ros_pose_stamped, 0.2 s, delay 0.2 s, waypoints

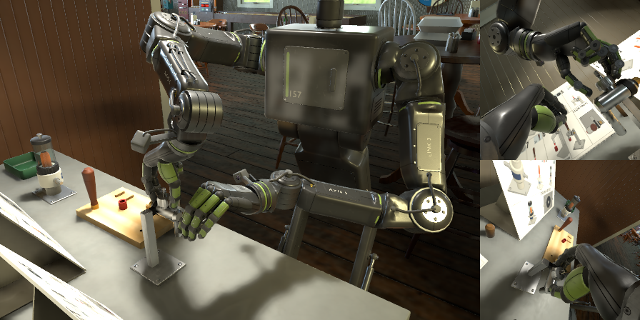R 519 -126 1013, 0 0 -100, -19 -98 0, 38, tips 15 21 124, 24 74 126, 6 74 125, -10 41 64, -22 40 58. L 564 -33 1000, 81 -29 -51, -48 17 -86, 0, tips 15 -41 124, 21 -51 125, 4 -50 125, -12 -51 122, -28 -53 109. Base. Camera 979 357 1393, -76 -50 -42, -54 84 -2
right_pose: {position: {x: 0.5185, y: -0.1258, z: 1.0134}, orientation: {x: 0.995, y: -0.096, z: -0.001, w: 0.001}}
right_gripper: {position: 0.0379}
right_thumb: {thumb_x: 0.0152, thumb_y: 0.0207, thumb_z: 0.1241}
right_index: {index_x: 0.0238, index_y: 0.0736, index_z: 0.1255}
right_middle: {middle_x: 0.0062, middle_y: 0.0737, middle_z: 0.1253}
right_ring: {ring_x: -0.0099, ring_y: 0.0406, ring_z: 0.0637}
right_little: {little_x: -0.0219, little_y: 0.0398, little_z: 0.0580}
left_pose: {position: {x: 0.5644, y: -0.0327, z: 0.9997}, orientation: {x: -0.501, y: 0.709, z: -0.404, w: 0.288}}
left_gripper: {position: 0.0000}
left_thumb: {thumb_x: 0.0150, thumb_y: -0.0409, thumb_z: 0.1236}
left_index: {index_x: 0.0212, index_y: -0.0511, index_z: 0.1253}
left_middle: {middle_x: 0.0043, middle_y: -0.0499, middle_z: 0.1247}
left_ring: {ring_x: -0.0123, ring_y: -0.0508, ring_z: 0.1217}
left_little: {little_x: -0.0280, little_y: -0.0531, little_z: 0.1090}
base: {forward: 0.0000, left: 0.0000, turn_left: 0.000}

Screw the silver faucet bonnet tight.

right_pose: {position: {x: 0.5179, y: -0.1257, z: 1.0137}, orientation: {x: 0.991, y: 0.136, z: 0.001, w: 0.002}}
right_gripper: {position: 0.0376}
right_thumb: {thumb_x: 0.0153, thumb_y: 0.0205, thumb_z: 0.1241}
right_index: {index_x: 0.0236, index_y: 0.0739, index_z: 0.1253}
right_middle: {middle_x: 0.0063, middle_y: 0.0734, middle_z: 0.1253}
right_ring: {ring_x: -0.0099, ring_y: 0.0406, ring_z: 0.0657}
right_little: {little_x: -0.0217, little_y: 0.0399, little_z: 0.0581}
left_pose: {position: {x: 0.5642, y: -0.0332, z: 1.0001}, orientation: {x: -0.503, y: 0.708, z: -0.406, w: 0.284}}
left_thumb: {thumb_x: 0.0154, thumb_y: -0.0432, thumb_z: 0.1233}
left_index: {index_x: 0.0208, index_y: -0.0481, index_z: 0.1247}
left_middle: {middle_x: 0.0044, middle_y: -0.0498, middle_z: 0.1251}
left_ring: {ring_x: -0.0123, ring_y: -0.0511, ring_z: 0.1217}
left_little: {little_x: -0.0279, little_y: -0.0533, little_z: 0.1090}
base: {forward: -0.0003, left: -0.0002, turn_left: 0.000}
